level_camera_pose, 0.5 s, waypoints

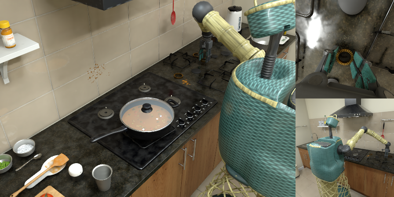R 409 1064 1991, 0 100 0, -77 0 64, 47. Base. Camera 1098, -1 58 81, 100 1 0
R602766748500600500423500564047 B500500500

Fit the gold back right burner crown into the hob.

R570758712501600500417501555037
